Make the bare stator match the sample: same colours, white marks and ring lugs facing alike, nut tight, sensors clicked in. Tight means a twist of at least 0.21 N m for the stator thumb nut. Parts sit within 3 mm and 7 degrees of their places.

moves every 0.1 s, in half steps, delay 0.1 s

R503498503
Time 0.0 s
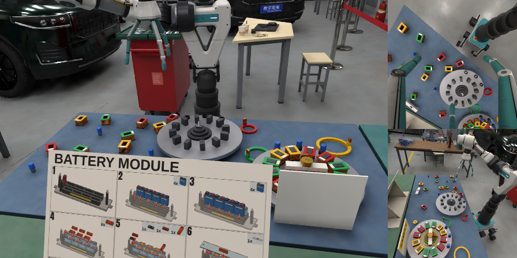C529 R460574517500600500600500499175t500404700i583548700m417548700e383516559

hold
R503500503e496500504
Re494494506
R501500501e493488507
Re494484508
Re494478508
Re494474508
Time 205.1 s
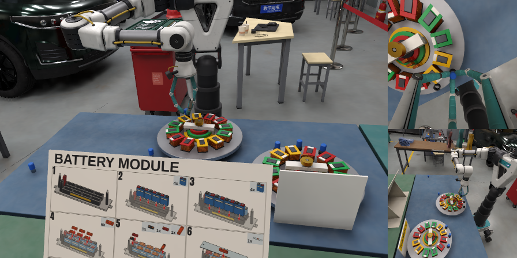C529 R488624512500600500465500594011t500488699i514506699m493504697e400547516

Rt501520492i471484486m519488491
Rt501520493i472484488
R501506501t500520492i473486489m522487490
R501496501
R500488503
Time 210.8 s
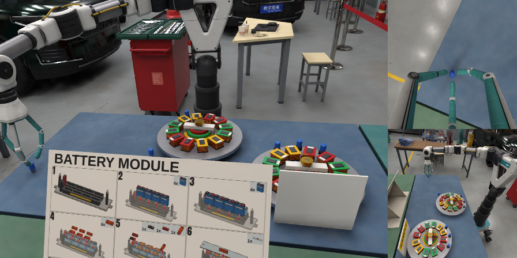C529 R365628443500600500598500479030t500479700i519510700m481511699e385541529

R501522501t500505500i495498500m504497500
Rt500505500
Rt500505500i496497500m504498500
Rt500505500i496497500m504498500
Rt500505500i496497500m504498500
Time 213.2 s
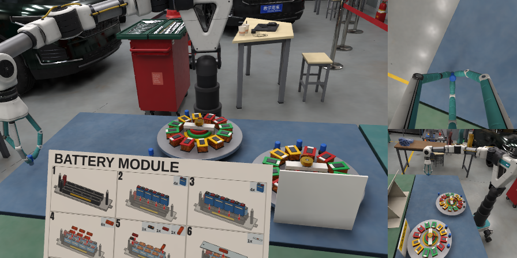C529 R368623444499600500598501480011t500490698i510506699m489507699e382538534

R622472565500460500500
R639486574501454499500
R646490578501452499500e474492545
R648492579503452497500e483494531
R649492578503450497500e487492524
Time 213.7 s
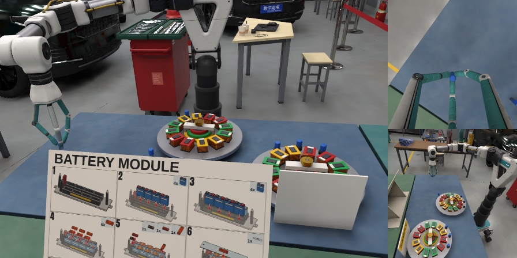C529 R393618457499600499599501510011t500490698i510506699m489507699e375535545

R648494577503450497500
R648492577501452499500
R646492578501452499500
R646492578501452499500
R645492577501452499500
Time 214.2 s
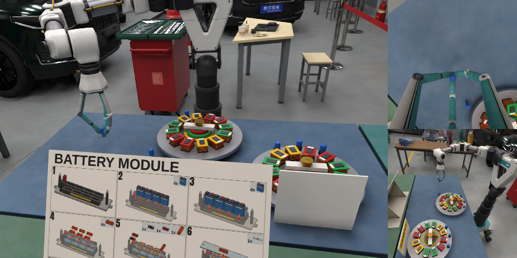C529 R424617472499600499590501544011t500490698i510506699m489507699e375535545

R646492575501452499500
R646492575503452500500e529506449
R645494577503452500500
R645494577501452499500
R645494577501452499500
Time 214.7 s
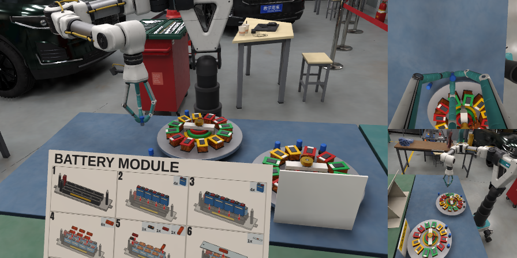C529 R455616488499600500569501572011t500490698i510506699m489507699e382537533

R645492577501452499500
R645494577501452499500
R645496577500452500500i474486487m526485487
R643498575500452500500e611516411
R635504572500454500500
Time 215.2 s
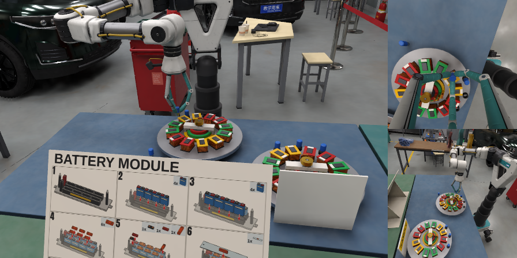C529 R485615503499600499540501592011t500490698i510506699m489507699e401542514

R618512564501460499500
R586526548501472499500
R551532529501484499500t500517494
R522526514
hold
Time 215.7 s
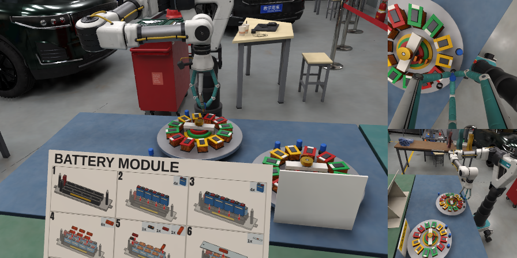C529 R505620513499600500518500598011t500490698i510506699m489507699e417547504

R503504503
hold
hold
hold
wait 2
R503500500
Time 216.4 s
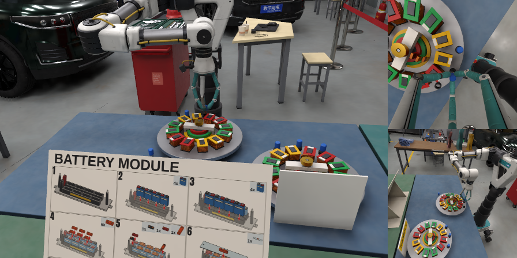C529 R505621513500600500517500598011t500490698i510506699m489507699e417547505

hold
R503500500499498501500
hold
hold
R501498501500500500500
hold
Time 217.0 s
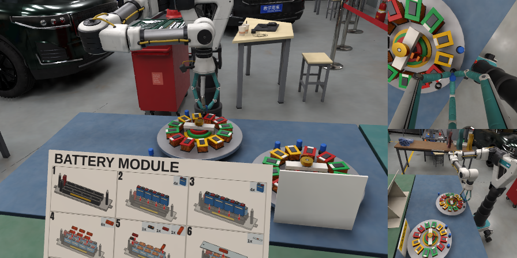C529 R505621513500600500517500599011t500490698i510506699m489507699e418547504

R501500504
R500504506
R501510507500500503500
R500516506
R501520504
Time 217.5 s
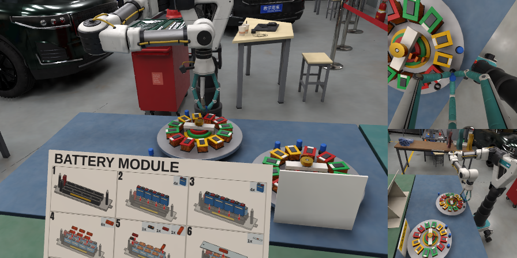C529 R505623514499600500517500599011t500490698i510506699m489507699e418548504

R501520501
R501522501i473487487m525485488
R504518501
R503518503
hold
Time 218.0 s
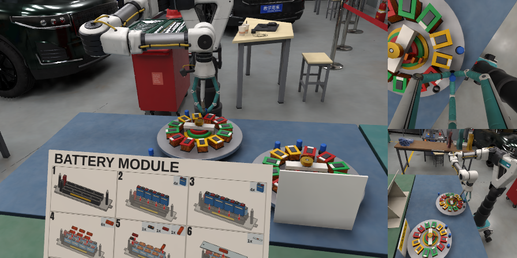C529 R505626513499600500517501599010t500489698i510505698m489506698e418549505

R503510503t500519492i475486488m524486489
R503502503
R503494503
R503486503
R503484503
R503484503
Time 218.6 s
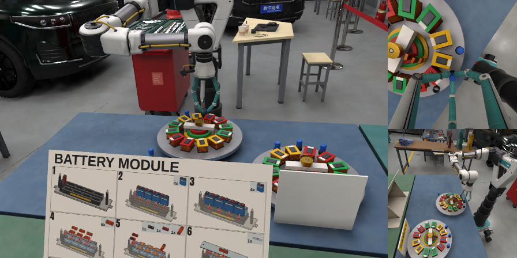C529 R505625513498600500517500599011t500489698i510505699m489506699e418549505

hold
hold
R503490503t500515495i481490492m519489492
R503494503t500505499i493496498m507496498
Rt500499500i501500500m499500500
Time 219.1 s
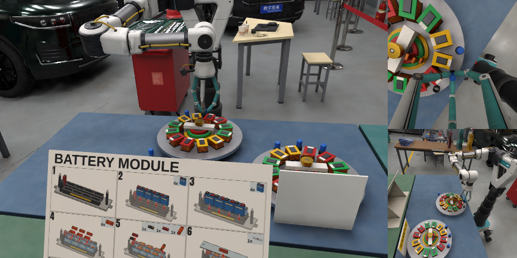C529 R505625513499600500517500599012t500488699i511505699m489507699e418549505

Ri501500500m499501500
Rt500499499i501501499m498501499
Rt500498499i501501499
Rt500497500i502502499m497501500
hold
R501494501i502502500
R501482501t500498501m499501501
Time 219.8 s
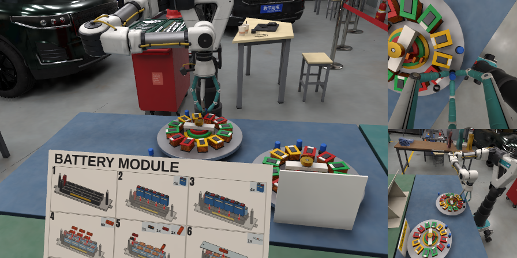C529 R505624513499600500517500599020t500484698i515508699m485508699e418549505

R493468490500494500500t500496501i503502501m497502501
R475458469500480500500t500496501i503502501
R450460440500462500500t500497500
R427474411501446499500
R414488394501434499500e415460547
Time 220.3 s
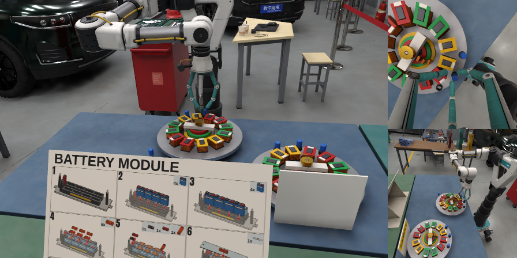C529 R500618507499600500503500600029t500479699i518510700m482510700e410543508

R405498386501428499500
R404502382500426500500
R404506382500426500500
R405510383500426500500
R405514383499426499500
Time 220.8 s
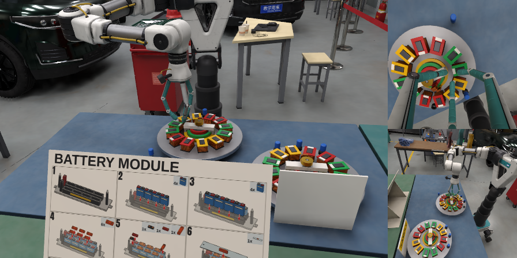C529 R479618483500600501454499589029t500479699i518510700m482510700e397538516

R409522390499430499500
R416530400497436500500
R433532420497446500500
R451528441497460500500
R471518464497474500500
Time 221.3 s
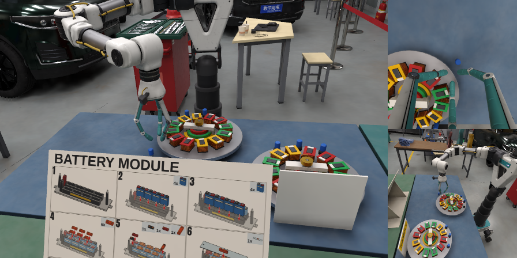C529 R461624462500600501419499559029t500479699i518510700m482510700e395539519

R486508483
hold
hold
hold
R503512500
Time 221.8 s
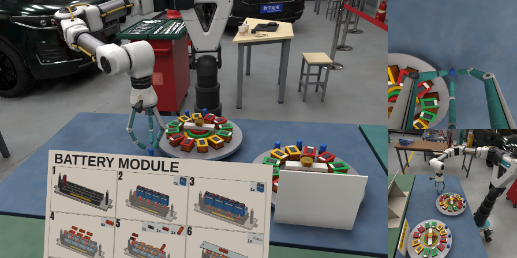C529 R458626458500600500414500552029t500479699i518510700m482510700e395539519

R503524500
R503534500
R501532501t500502500i497499500m503498500
R501522501t500504500i495498500m505497500
R500512503t500504500m505497500
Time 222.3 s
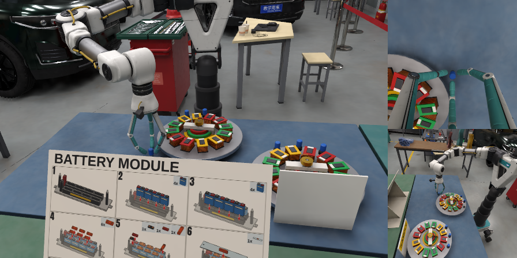C529 R458632458500600500414500552024t500481699i516509700m484509700e396542518

R501502501t500504500i496497500m505497500
Rt500504500i496497500m505497500
Rt500504500i496497500m505497500
Rt500504500i499500499m501500499
Rt500506498i491495496m510495496
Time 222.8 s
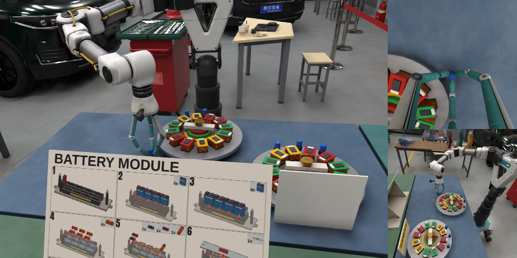C529 R458632458500600500414500552014t500486700i512507700m489506700e396542519

Rt500514495i481489492m520489491
Rt500519492i473484488m527484487
hold
Ri474485488
hold
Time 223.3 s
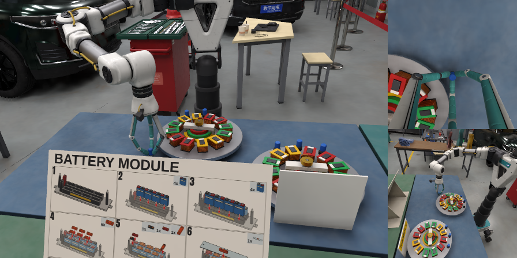C529 R458632458500600500414500552011t500488698i511507699m491505699e396542519

hold
R503486503
R503474503
R501456501
R504444504501498501500
R521434516501496501500e500470494
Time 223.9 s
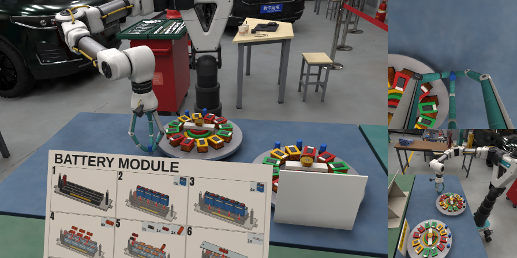C529 R458627458500600500414500552011t500488698i511507699m491505699e395540519

R543428533501492501500
R573436557500488500500
R595446577500484500500
R611458590500482500500
R616460593500480500500
